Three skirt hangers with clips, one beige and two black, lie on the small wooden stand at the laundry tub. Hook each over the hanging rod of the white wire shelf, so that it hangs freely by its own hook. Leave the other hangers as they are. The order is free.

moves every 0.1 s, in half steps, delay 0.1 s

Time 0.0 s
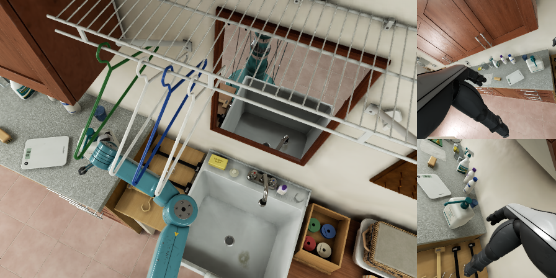C563 R414746358500600500465500594096t515488623i521606624m504606625e482718299 L322634260500600500534500406096t515512623i521394624m504394625e324647201

hold
R504510498500502500500t500506501i500494501m500494500
R512528495500504500500t500511501i500489501m500488500
R523546494500508500500t500511501i500488501m500488500
R531558490500510502500t500512500i500489500m500488500
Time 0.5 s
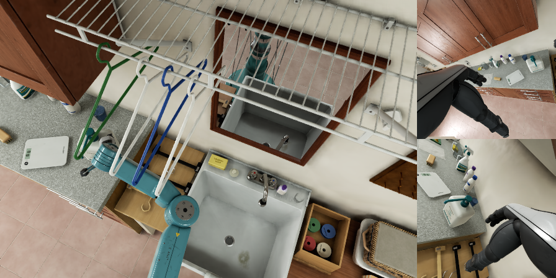C563 R415749358500600500467500594087t515496624i521597626m504598625e484719298 L322634260500600500534500406096t515512623i521394624m504394625e324647201

R537572489500514502500t500506501i500497500m500499500
R541582485500518502500t501518501i500489501m500495500
R545588483500522502500t500502500i500498500
R549592484500524502500t500512499i500493500m500494500
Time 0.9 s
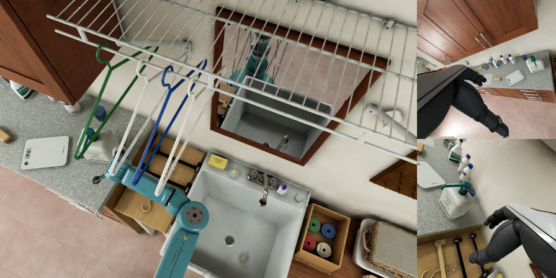C563 R423765355499600500478499598065t516509625i521587626m504591625e491726295 L322634260500600500534500406096t515512623i521394624m504394625e324647201

R551594484500524502500t499494499i500503499m500498500e538530475
R553594484500526502500e532528476
R551592484500526502500e528528476
R551592482500526502500t500497500i500501500
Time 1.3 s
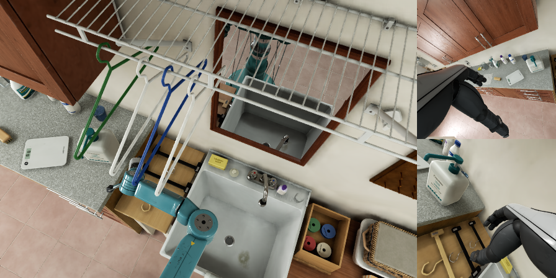C563 R434784352497600501496499600066t515507625i521588625m504588625e499733290 L322634260500600500534500406096t515512623i521394624m504394625e324647201

R551592482500528502500
R551594482500528502500
R549594484500526502500
R549594484500526502500
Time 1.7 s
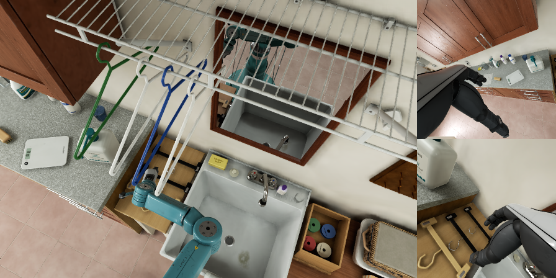C563 R445804348496600501516499599068t515505625i521588625m504588625e504740285 L322634260500600500534500406096t515512623i521394624m504394625e324647201

R547594485500524502500e503530484
R545594485500522500500e497530486
R543596485500522500500e493534485
R541598485500520502500e489538485
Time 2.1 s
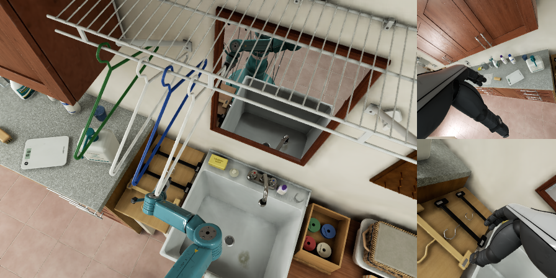C563 R455824345495600502533500595067t515506625i521588625m504588625e504747281 L322634260500600500534500406096t515512623i521394624m504394625e324647201

R537598487500514502500e485538487
R531592488502508500500
R525584492
R517574493
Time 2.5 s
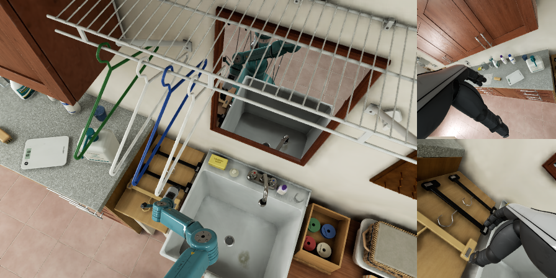C563 R462844342494600503541500591067t515506625i521588625m504588625e501755278 L322634260500600500534500406096t515512623i521394624m504394625e324647201

R510560497500500500500
R504546498
R502528500
hold
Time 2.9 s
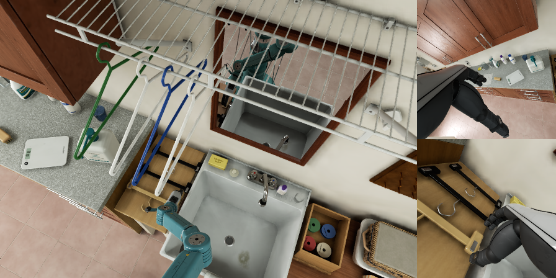C563 R464856342494600502541500591067t515506625i521588625m504588625e496761276 L322634260500600500534500406096t515512623i521394624m504394625e324647201

R500502500
hold
hold
R502512502
R502526504
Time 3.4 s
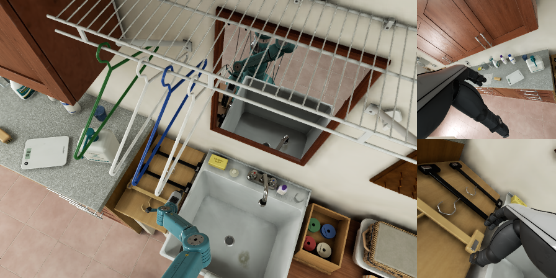C563 R464856342494600503541500591067t515506625i521588625m504588625e495762276 L322634260500600500534500406096t515512623i521394624m504394625e324647201

R502534504
R502534502
R502530500
R500524500
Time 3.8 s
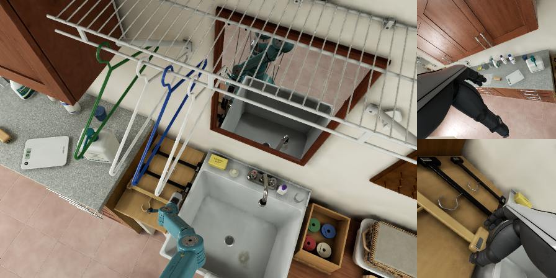C563 R464863342494600502541500591067t515506625i521588625m504588625e490766275 L322634260500600500534500406096t515512623i521394624m504394625e324647201

hold
R500504500
hold
Rt500504500i500495500m500495500
hold
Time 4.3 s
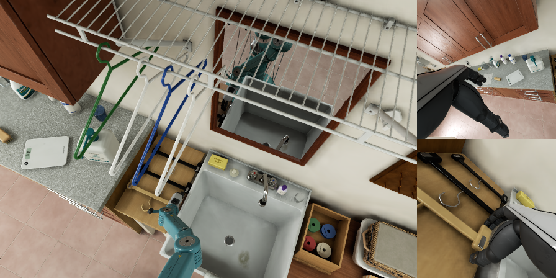C563 R464866342494600503541500591067t515506625i521588625m504588625e488768275 L322634260500600500534500406096t515512623i521394624m504394625e324647201

Ri500495500m500495500
Rt500504500i500495500m500495500
Rt500504500i500495500m500495500
Rt500499500i500495500m500495500
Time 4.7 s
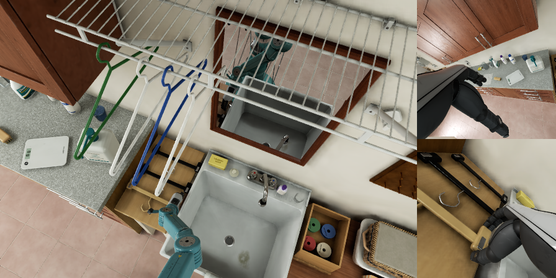C563 R464866342494600503541500591058t515509625i521582625m504582625e488768275 L322634260500600500534500406096t515512623i521394624m504394625e324647201

Rt501507500m500498500
Rt501522498i500488499m500495499
Rt503537493i499481497m500491498
Rt503538491i499478495m500489497
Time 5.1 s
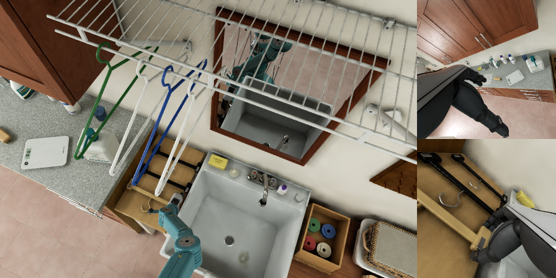C563 R464866342494600503541500591055t515511625i521580626m504581626e488768275 L322634260500600500534500406096t515512623i521394624m504394625e324647201

Rt503538490i499475494m500486496
Rm500485496
hold
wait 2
R500484500
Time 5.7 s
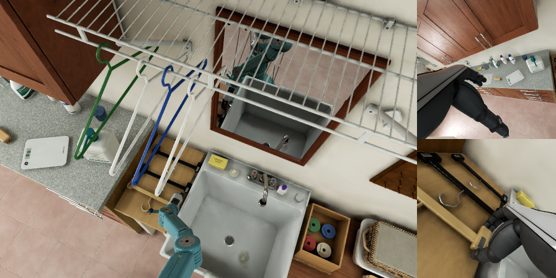C563 R464866342494600503541500591053t515512624i521580625m504580625e488768275 L322634260500600500534500406096t515512623i521394624m504394625e324647201

R500466500e529476508
R500448502
R502436500
R513422493492508503500
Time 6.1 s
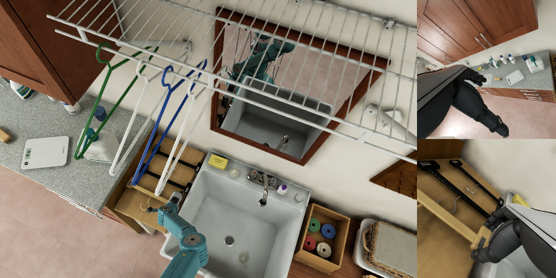C563 R464858343494600503541500591053t515512624i521580625m504580625e493764276 L322634260500600500534500406096t515512623i521394624m504394625e324647201

R523412484485516507500
R528404478481522511500
R530400472479526510500e560432498
R528398470479528510500
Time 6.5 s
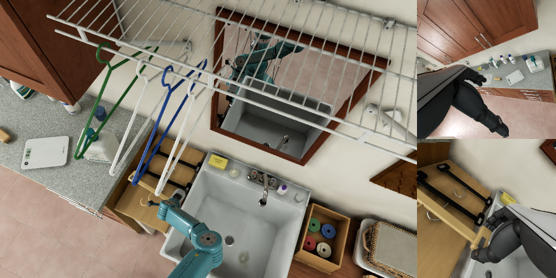C563 R469839339489599494552511585053t515512624i521580625m504580625e505753276 L322634260500600500534500406096t515512623i521394624m504394625e324647201

R528400468479530512500
R529400466479532512500t501538490m501486497
R527402466481532513500
R524402468483534513500
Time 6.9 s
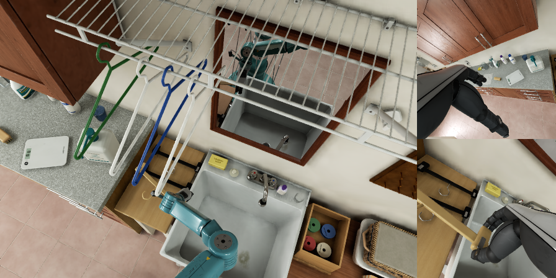C563 R474818331479596484567526569053t515512624i521580625m504580625e516740274 L322634260500600500534500406096t515512623i521394624m504394625e324647202

R524404468485534513500
R524404468487534513500
R524404468489536513500
R524404468491536515500
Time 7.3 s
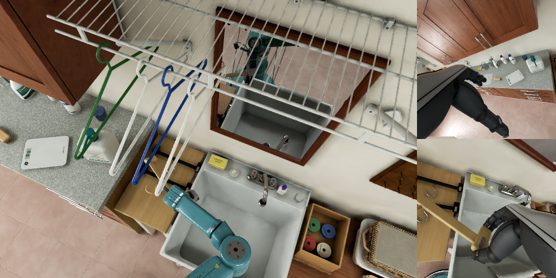C563 R479798324466592482578538549053t514512624i521580625m504581625e524729269 L322634260500600500534500406096t515512623i521394624m504394625e324647202

R525404466493536516500
R525404466495536516500
R523404466499536516500
R523404466501536516500t504538491
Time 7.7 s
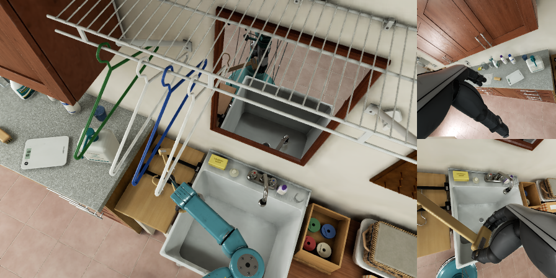C563 R484778317453587489583549526053t514512624i521580625m504581625e530719260 L322634260500600500534500406096t515512623i521394624m504394625e324647202

R521404465503536518500
R521402465505534518500e519460435
R521402465507532519500e517468431
R519404465508532521500
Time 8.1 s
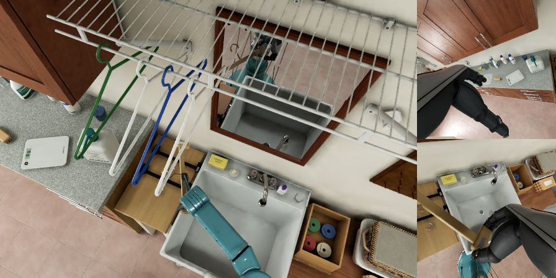C563 R488757310441581505581558506053t514512624i521580625m504580625e535708247 L322634260500600500534500406096t515512623i521394624m504394625e324647202

R519406465510530523500
R518404467512528523500
R516404467512526523500
R514404467514524523500
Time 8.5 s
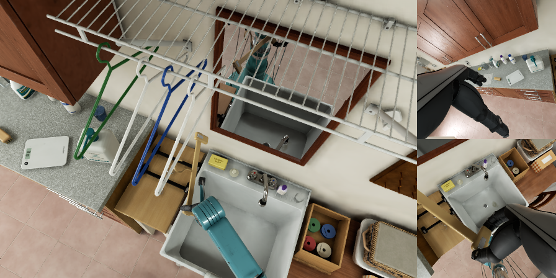C563 R491736304433569526571570495053t514512624i521580625m504580625e537703232 L322634260500600500534500406096t515512623i521394624m504394625e323647201

R514404469516524525500e500506442
R514404471516522527500
R512404471518520527500
R510404473518518527500
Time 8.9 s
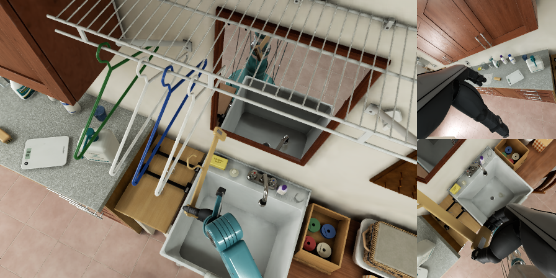C563 R494716298427552545555583493053t514512624i521580625m504580625e537703220 L322634260500600500534500406096t515512623i521394624m504394625e324647201

R508402475518516529500
R506400478520514530500
R503398480520514530500e499502490
R501398484518512529500e502502504
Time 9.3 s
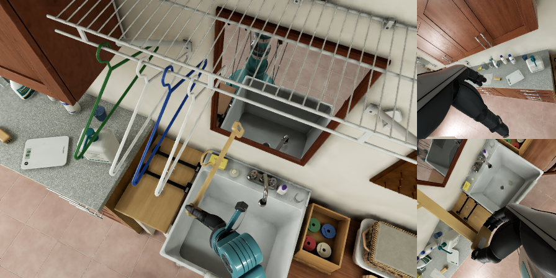C563 R495694293425530559537593500053t514511624i521580625m504580625e537703213 L322634260500600500534500406096t515512623i521394624m504394625e324647201

R497402490518508529500e501494512
R490412497516506525500
R486422503512504521500t504538490m500486497
R485438507511504517500
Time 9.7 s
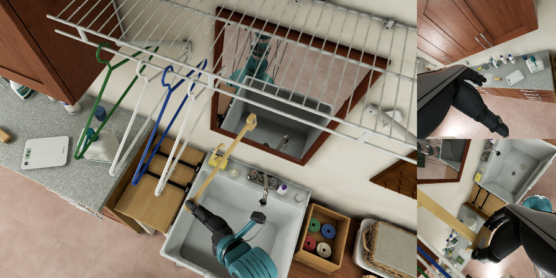C563 R494673292425508566519598509053t514511624i521580625m504580625e536701214 L322634260500600500534500406096t515512623i521394624m504394625e324647201

R485454509509502513500
R491474507505500508500
hold
hold
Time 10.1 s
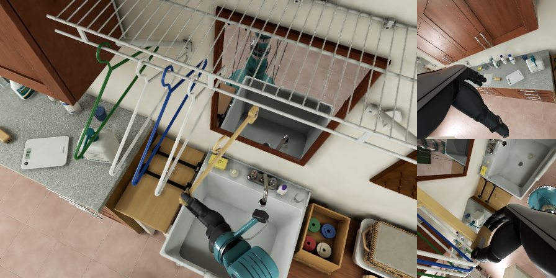C563 R492665293426499567511599513053t515512624i521580625m504580625e536698217 L322634260500600500534500406096t515512623i521394624m504394625e324647201

hold
R502484504
R503464508
R505448512
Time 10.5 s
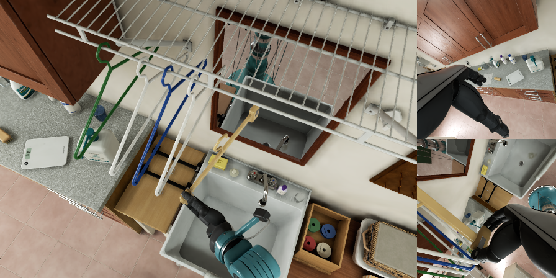C563 R492662294426499567510599514053t515512624i521580625m504580625e536697218 L322634260500600500534500406096t515512623i521394624m504394625e324647201

R507440513502500498500
R509436513
R509436513
R507442513
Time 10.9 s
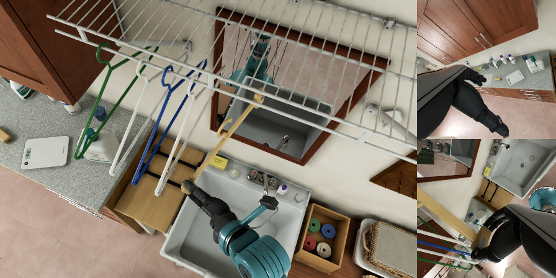C563 R494650296426499567512598514053t515512624i521580625m504580625e532686220 L322634260500600500534500406096t515512623i521394624m504394625e324647201

R505454510502500500500
R509468513504500500500
R513478515504500498500
R519486519504500498500
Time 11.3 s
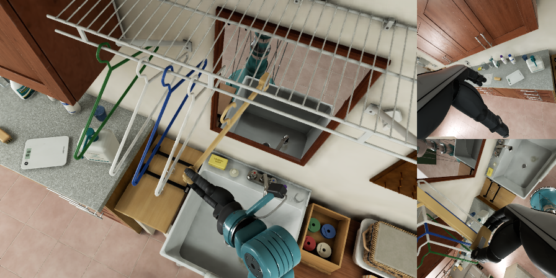C563 R495641299425499567512598515053t515512624i521580625m504580625e528677222 L322634260500600500534500406096t515512623i521394624m504394625e324647201

R518490523504500498500
R516494521500500502500
R515496517496500504500
R511500513494502506500
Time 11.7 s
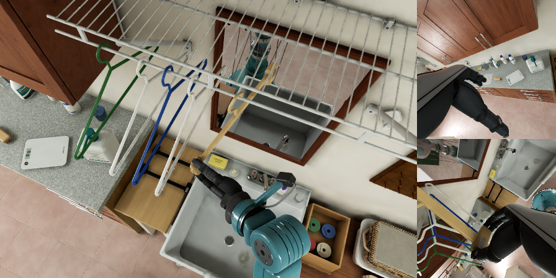C563 R499639303425498566512598516053t515512624i521580625m504580625e526674225 L322634260500600500534500406096t515512623i521394624m504394625e324647201

R507502509491502509500
R502502504487500511500
R498502500485500511500
R496502496487500509500
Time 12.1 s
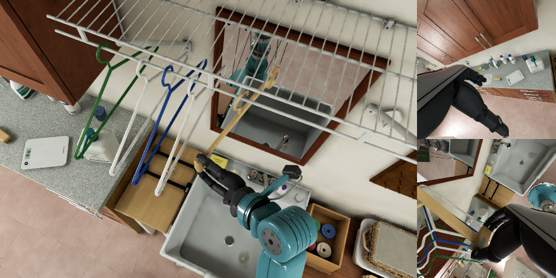C563 R500640305426499567506600508053t515512624i521580625m504580625e525672228 L322634260500600500534500406096t515512623i521394624m504394625e324647201

R494500494489500509500
R496500496494500506500t502538490
hold
hold
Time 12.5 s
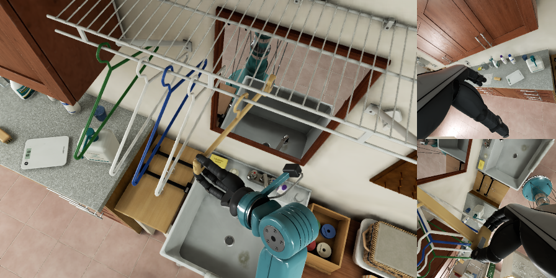C563 R499640304426499567500600502053t515512624i521580625m504580625e524671229 L322634260500600500534500406096t515512623i521394624m504394625e324647201

Rt501529494i500481497m500490498
Rt500510499i500494499m500496499
Rt500499500i500501500m500501500
Rt500499500
Rt500499500i500502500m500502500
Rt500499500i500502500m500502500
Rt500495500i500506500m500506500
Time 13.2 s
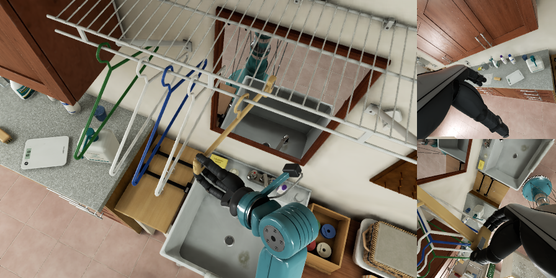C563 R499640304426499567501600502058t515508624i521582625m504582625e524671229 L322634260500600500534500406096t515512623i521394624m504394625e324647201

Rt500494500i500509500m500507500
Rt500496500i500506500m500505500
Rt500499500i500501500
R502500498t500501500
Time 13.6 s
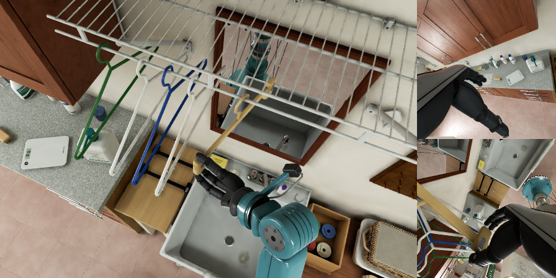C563 R499640304426499567501600502070t515504624i521590625m504588625e524671229 L322634260500600500534500406096t515512623i521394624m504394625e324647201

R513500489
R524500478t500501500
R535502462
R540510453
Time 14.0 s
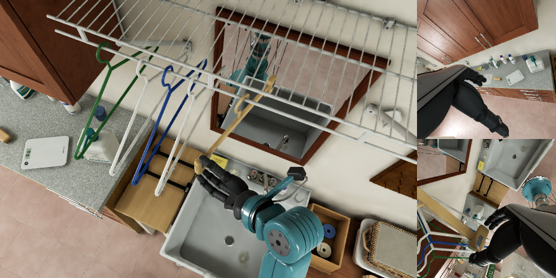C563 R502640302426499567501600502069t515504624i521589625m504589625e525672228 L322634260500600500534500406096t515512623i521394624m504394625e324647201

R534538450
R521570457
R509596481498496494500e544592481
R500606504499490488500e531580484
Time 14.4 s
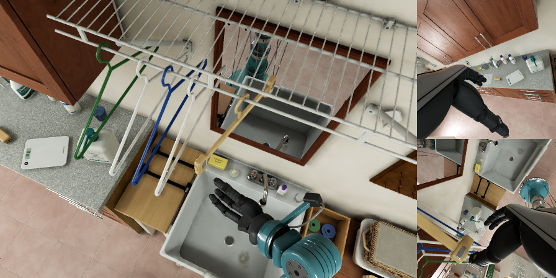C563 R509647292426499567500600502069t515505624i521588625m504589625e531682223 L322634259500600500534500406096t515512623i521394624m504394625e324647201

R490608521501484482500e523568494
R488606527502480476500
R487604533502478472500
R487604537502476472500
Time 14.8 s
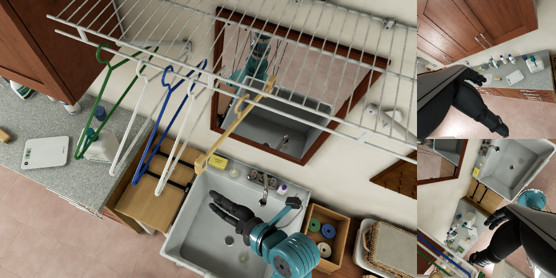C563 R507670295420507559512599504069t515505624i521588625m504589625e536698222 L322634260500600500534500406096t515512623i521394624m504394625e324647201

R487602539502476470500
R487596541502476468500
R485592541502474468500
R483588541504474470500
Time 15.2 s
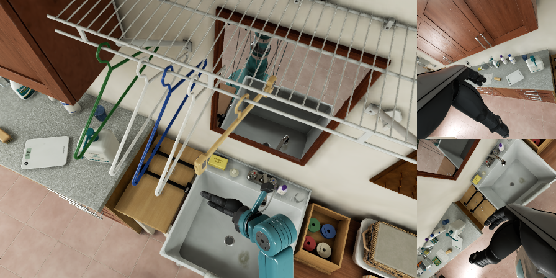C563 R504692302414523545531595510069t515505624i521588625m504589625e538705224 L322634260500600500534500406096t515512623i521394624m504394625e324647201

R485586539504476470500
R487582539504476470500
R485580539504476470500
R483580539504476468500
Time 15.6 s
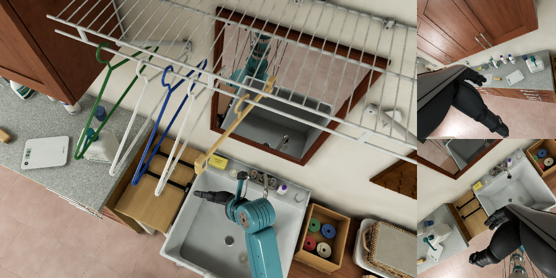C563 R501711310414541530548585521069t515505624i521588625m504589625e538707228 L322634260500600500534500406096t515512623i521394624m504394625e324647201

R483578539502476468500
R483576539502476470500
R483576539504476470500
R483576537504476470500
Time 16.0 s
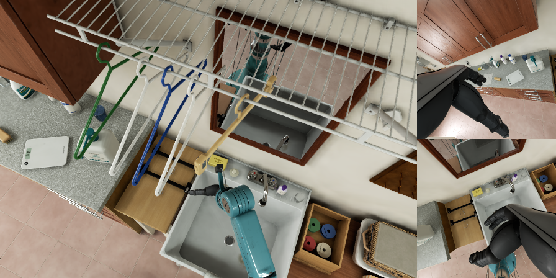C563 R498728318421559515560573532069t515505624i521588625m504589625e537707236 L322634260500600500534500406096t515512623i521394624m504394625e324647201

R483574537504476470500
R481576539504476470500
R481576539504474470500
R481578539504474470500
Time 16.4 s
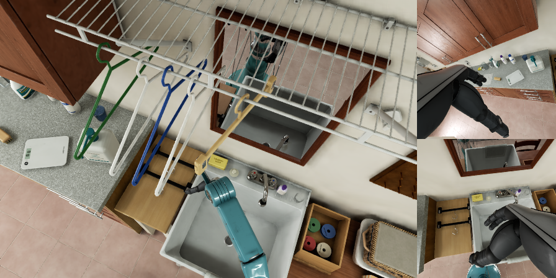C563 R494744325433575504567558546069t515505624i521588625m504589625e536709245 L322634260500600500534500406096t515512623i521394624m504394625e324647201

R481578539506476470500
R481578539506476470500
R479580539504476470500
R479582541504476470500
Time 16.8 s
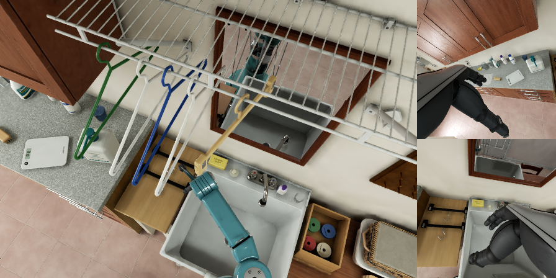C563 R491759332449586497568543559069t515505624i521588625m504589625e533714255 L322634260500600500534500406096t515512623i521394624m504394625e324647201

R479584541504476468500
R479586541506474468500
R477590540504474470500e464538549
R477594542504476470500
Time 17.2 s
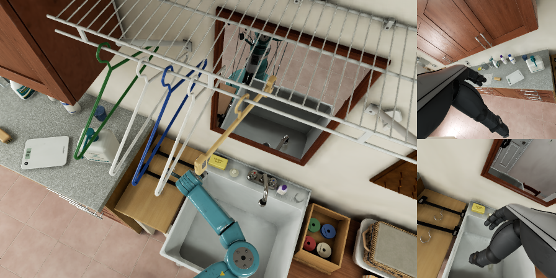C563 R487779342473596491563524574069t515505624i521588625m504589625e526722266 L322634260500600500534500406096t515512623i521394624m504394625e324647201

R477596544506476470500
R477602544506476472500
R479602545504478474500
R479604543504480474500
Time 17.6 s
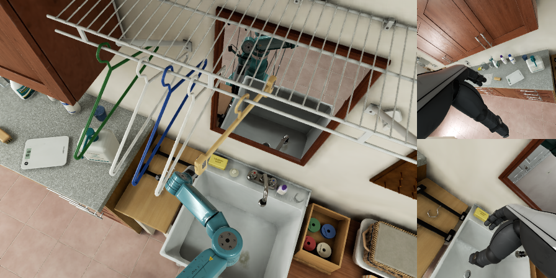C563 R483800351495600491552510585069t515505624i521588625m504589625e516732277 L322634260500600500534500406096t515512623i521394624m504394625e324647201

R479604541504484478500
R481600539503488484500
R485592535503492492500e430546525
R488580531
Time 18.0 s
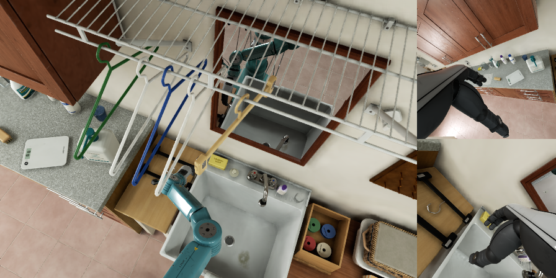C563 R480821359512599493542501591069t515505624i521588625m504589625e502744284 L322634260500600500534500406096t515512623i521394624m504394625e324647201

R492564525
R495552518502502500500
R497530510
hold
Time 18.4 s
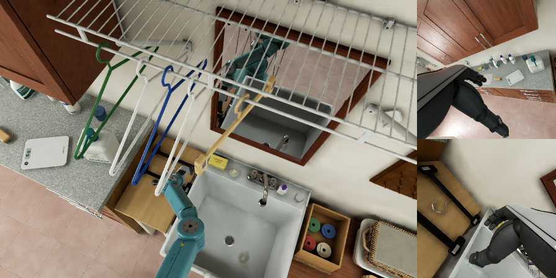C563 R477835365513599494540500591069t515505624i521588625m504589625e489752287 L322634260500600500534500406096t515512623i521394624m504394625e324647201

hold
hold
hold
R500504500 L500504500
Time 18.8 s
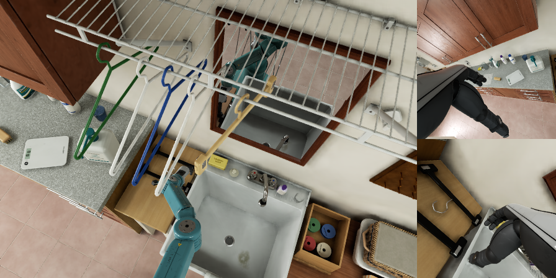C563 R477837365513599494541500591069t515505624i521588625m504589625e487753287 L322634260500600500534500406096t515512623i521394624m504394625e324647201

R500516500e501532490 L500516502e498516500
R500534500e501560484 L500534502e500532502
R502550498e499576484 L500548502e494546500
R500556502e491576485 L500556502e481550493
